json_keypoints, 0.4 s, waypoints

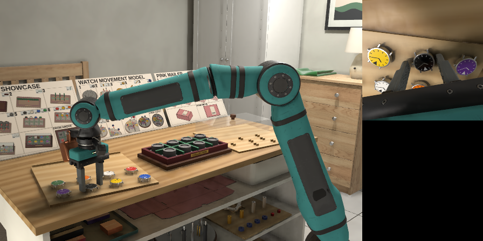R 746 336 28, 0 0 -100, 25 97 0, 53. Base. Camera 47 1175 485, 42 -88 -23, -90 -43 1
{"arm": {"points": [745.9, 336.0, 147.7, 736.9, 300.5, 27.8, 755.2, 371.0, 27.6]}, "base": [0.0, 0.0, 0.000]}

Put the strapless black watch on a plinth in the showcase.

{"arm": {"points": [746.4, 335.9, 145.6, 737.4, 300.4, 25.7, 755.8, 370.9, 25.6]}, "base": [-0.1, 0.0, 0.000]}
